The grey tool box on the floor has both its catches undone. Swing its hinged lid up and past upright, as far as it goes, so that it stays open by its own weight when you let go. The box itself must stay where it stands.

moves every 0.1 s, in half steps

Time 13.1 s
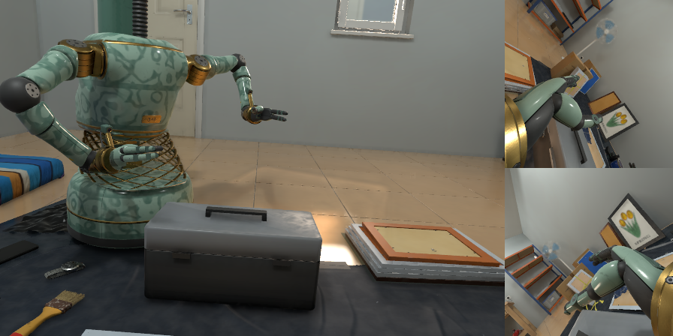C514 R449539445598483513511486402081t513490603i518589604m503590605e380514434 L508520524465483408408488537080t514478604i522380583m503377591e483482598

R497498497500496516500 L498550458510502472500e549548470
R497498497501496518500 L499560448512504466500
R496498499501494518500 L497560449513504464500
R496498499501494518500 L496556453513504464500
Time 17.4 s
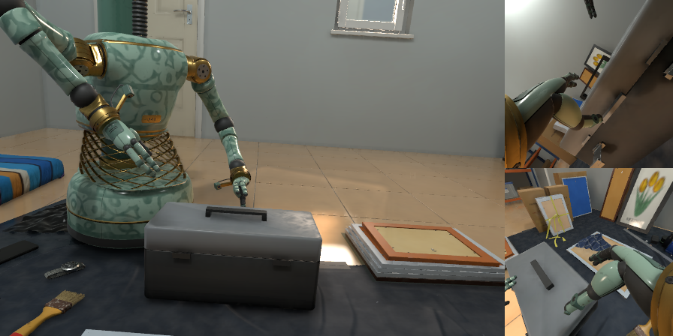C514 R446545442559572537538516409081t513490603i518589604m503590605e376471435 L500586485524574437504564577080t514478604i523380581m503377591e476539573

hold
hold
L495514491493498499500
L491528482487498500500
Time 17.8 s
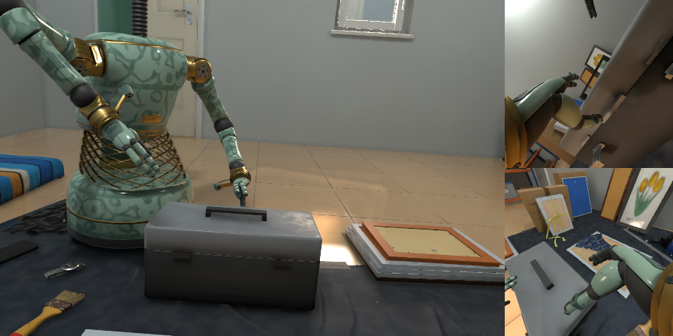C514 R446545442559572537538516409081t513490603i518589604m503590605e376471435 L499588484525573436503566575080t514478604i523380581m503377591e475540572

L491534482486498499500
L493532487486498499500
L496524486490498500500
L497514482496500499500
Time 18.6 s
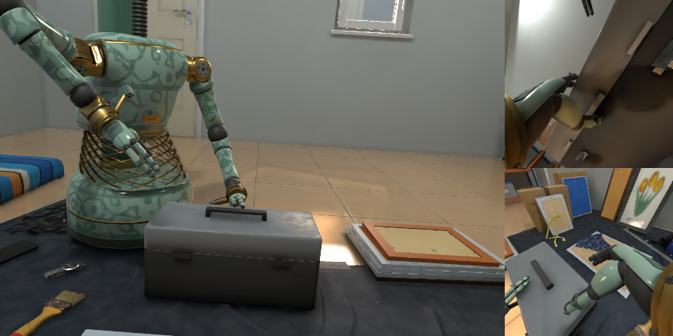C514 R446545442559572537538516409081t513490603i518589604m503590605e376471435 L498595477526565429503573568080t513478604i523380581m503377591e472545559

L498488499t503500500
L498484499t503497498
L498476499t503495497
L500470497t503495497
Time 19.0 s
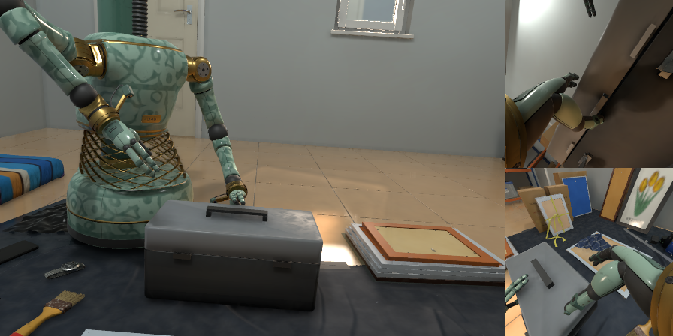C514 R446545442559572537538516409081t513490603i518589604m503590605e376471435 L498591477526565429503573568080t515480603i523380581m503377591e472545562

L499466492t504493496
L498462486t504492497
L498460483502502501500t505492499
L498460483504502501500t505494500
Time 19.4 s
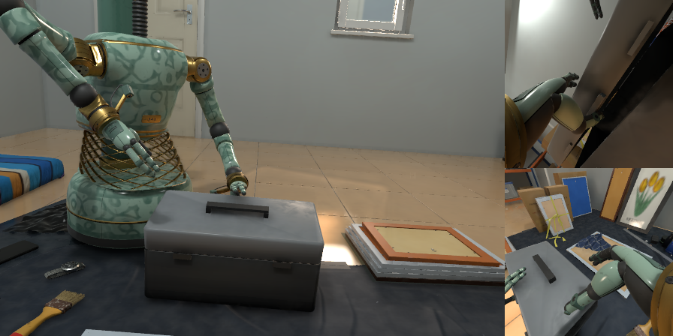C514 R446545442559572537538516409081t513490603i518589604m503590605e376471435 L498584474525566429503573569080t519477601i523380581m503377591e473543565

L498458480
L497462482503500500500t504495500
L496476489t504495499
Lt503495499
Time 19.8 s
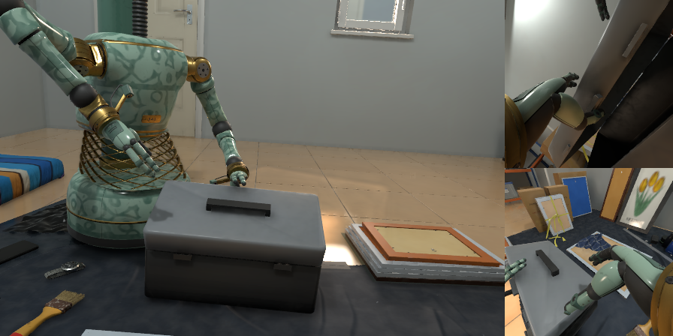C514 R446545442559572537538516409081t513490603i518589604m503590605e376471435 L498576471525568431503571570080t523474602i523380581m503377591e475542566

Lt503496499
Lt503496499
L500496497t493517503i498514513m500521512
R500500497 L498480483501500498500t486537501i495536524m500535514
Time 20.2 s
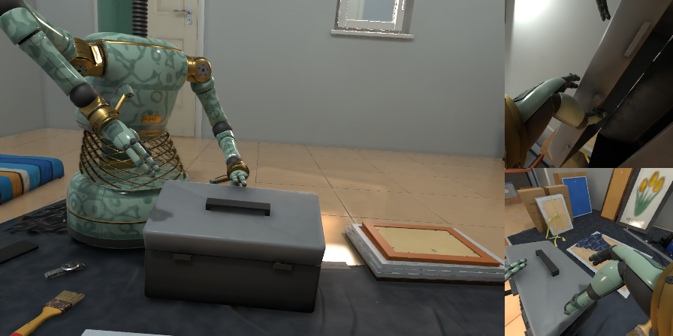C514 R446545442559572537538516409081t513490603i518589604m503590605e376471435 L498576471525568431503571570080t525476603i522382584m503381595e475542566

R501498496 L497464472t484541497m500533511
L497462475t487532493m500520504
R497500497 L498464480t494517493i499510503m500510500
R497500497 L494468485t499506497i500504501m500505500
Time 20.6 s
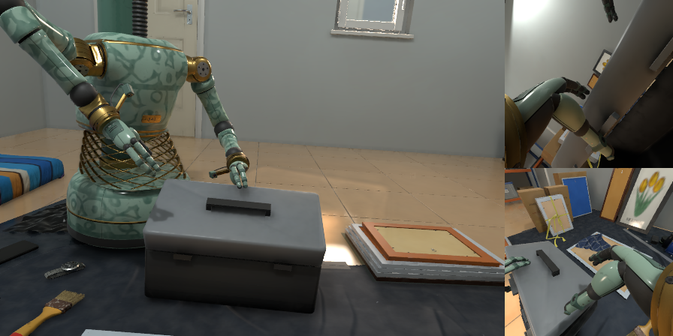C514 R447544441559572537538516409081t513490603i518589604m503590605e376471435 L498567465525568431503571571080t508523597i518416605m503416605e477542564

L494462482500498500500t500497501
L496452473t501491504e527488483
L496446463500498500500t502487505e545480472
L497446456t505485505e547476464
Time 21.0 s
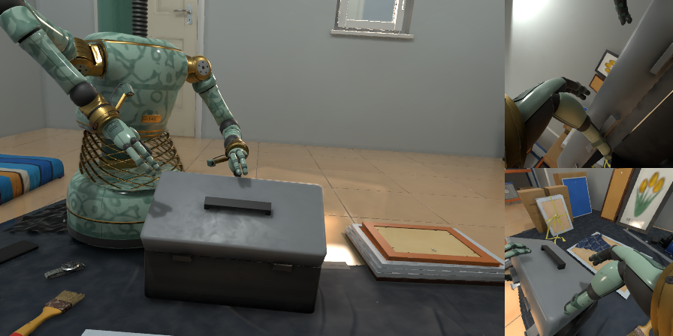C514 R447544441559572537538516409081t513490603i518589604m503590605e376470435 L497557459526568432502570571080t507518598i518417605m503418605e482540560

L498452452t504486504e544476458
L498458452t505487504
R498502499502500501500 L499464453t504490502
L498470455t505496501
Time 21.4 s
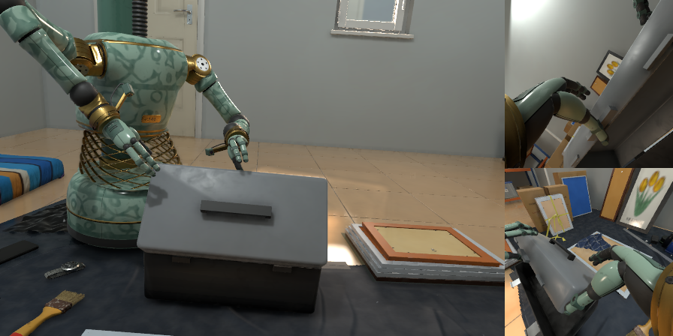C514 R447544441559572537538516409081t513490603i518589604m503590605e376470435 L497547449526568432502570571075t509506601i518417605m503418605e490535551

L498474455t504503499
R497502500 L498478455t504505499
R497502495 L495478458t501501501
R496500476506500499500 L496482461t501498502
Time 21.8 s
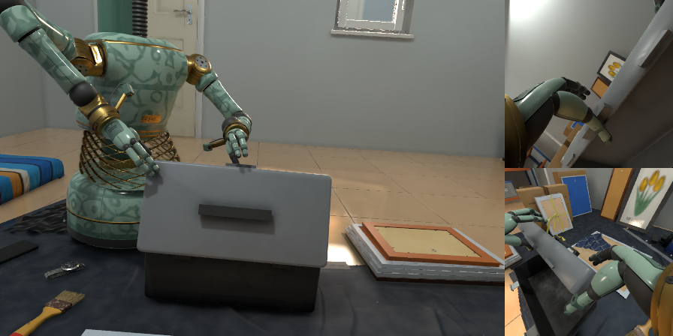C514 R447544441558572538538517409081t513490603i518589604m503590605e376470435 L496543440526568432502570571079t513509601i518417605m503418605e492532541

R494500462508500499500 L497486462t501497503
R497502459508500499500 L498490465t498496503
R497504459508500499500 L499492476t499498501
R497506456511500499500 L501494493
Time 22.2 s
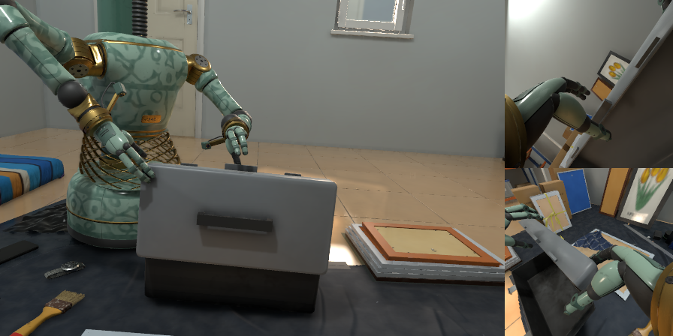C514 R446545431559568543538524411081t513490603i518589604m503590605e372472435 L496540433526568432502570571074t513504605i518417605m503418605e492530534

R496508453511500499500 L504496508
R496512451513500500500 L508494519
R496516451513500500500 L512490527
R498518455510502500500 L517486534
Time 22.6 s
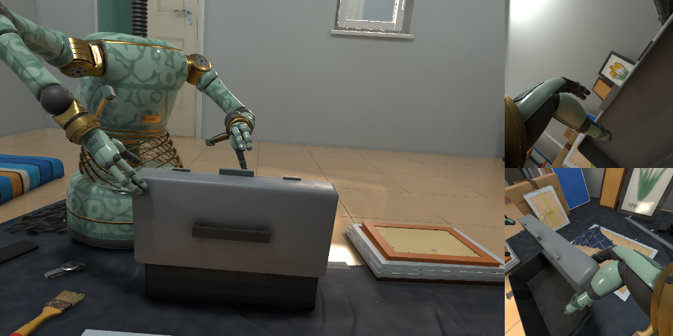C514 R446547421559564550538532413081t513490603i518590604m503590605e369477434 L499538437526568431502570571074t513504605i518417605m503418605e494528537

R496518461508502499500i500498501 L521482538
R496518466508500499500 L521482540e519486541
R497516472508500499500 L520482539
R498514478506500499500 L517486534
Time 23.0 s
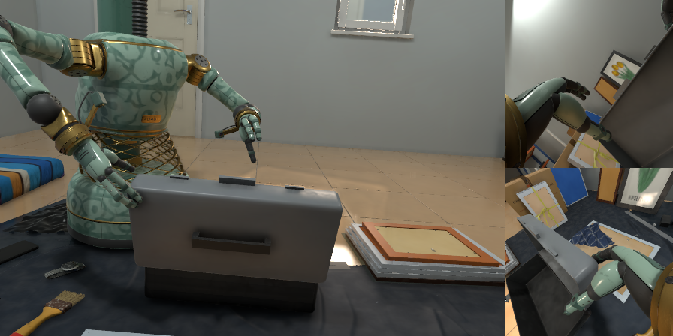C514 R445550414559560554538537416081t513490603i518590604m503590605e370484432 L504534446526568431502570571074t513504605i518417605m503418605e499525545

R498514483504500498500 L513490526
R498512486503500500500 L507494516
R498508490503500500500 L502496507
Ri500501500
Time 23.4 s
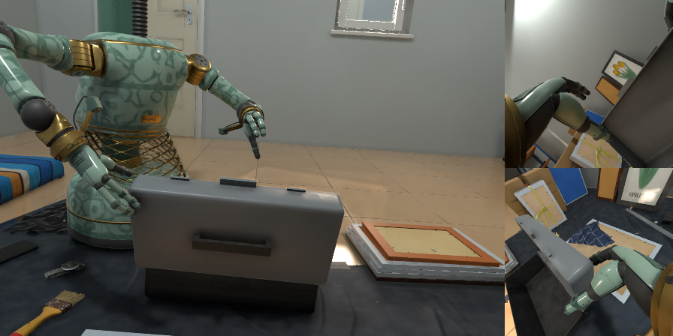C514 R445552411559559555539539416081t513490603i518588604m503590605e371487432 L505533449526568431502571571074t513504605i518417605m503418605e501523549

hold
R500502500
hold
R496500499
R490496497500502500500
R481486492
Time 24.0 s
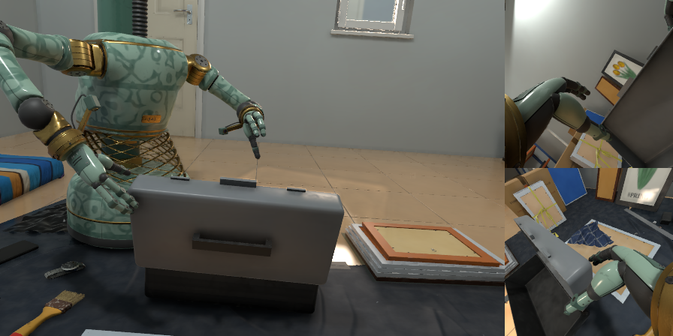C514 R444551410560559555538539416081t513490603i518588605m503590605e371486432 L505533449526568431502571571074t513504605i518417605m503418605e501523549

R467472487
R454458487
R446444487
R445438492
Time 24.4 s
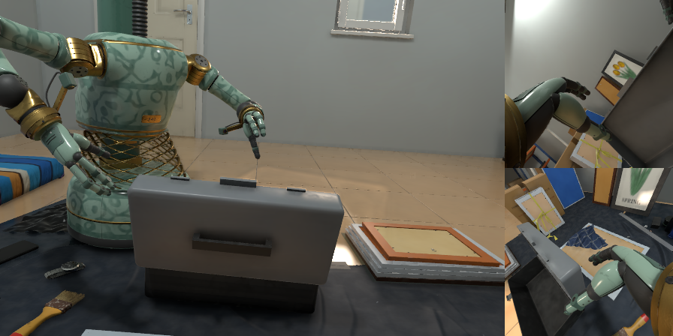C514 R436542408560559554538539416081t513490603i518588605m503590605e363481435 L505533449526568431502571571074t513504605i518417605m503418605e501523549

R453442498
R463452501
R476468501
R486484502
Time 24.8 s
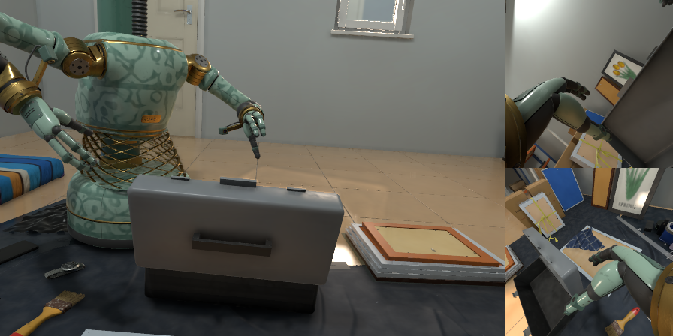C514 R428531408560559554538539416081t513490603i518588605m503590605e356477440 L505533449526568431502571571074t513504605i518417605m503418605e501523549

R493494502
hold
hold
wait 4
R496500502
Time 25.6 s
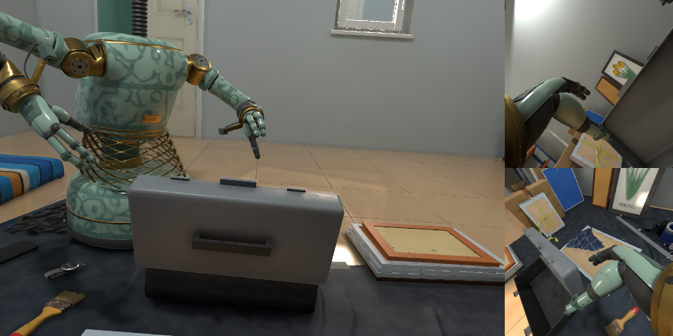C514 R428530408560559554538539416081t513490603i518588605m503590605e355476440 L505533449526568431502571571074t513504605i518417605m503418605e501523549

hold
hold
hold
hold
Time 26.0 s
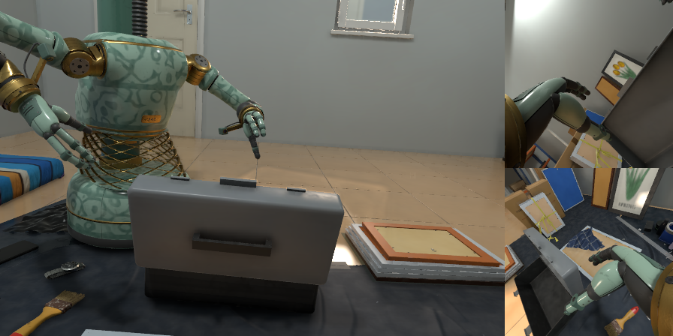C514 R427530408560559555538539416081t513490603i518588605m503590605e355476440 L505533449526568431502571571074t513504605i518417605m503418605e501523549

hold
hold
hold
hold
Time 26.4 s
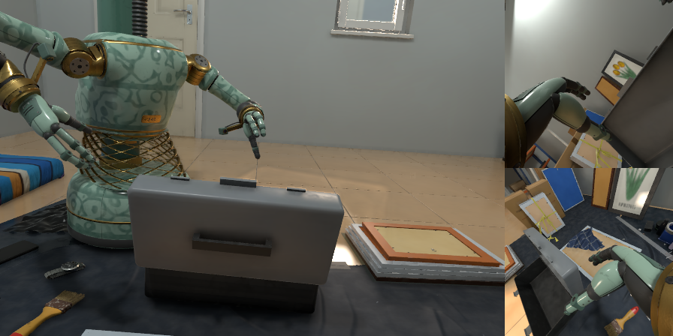C514 R427530408560559555538539416081t513490603i518588605m503590605e355476440 L505533449526568431502571571074t513504605i518417605m503418605e501523549

done
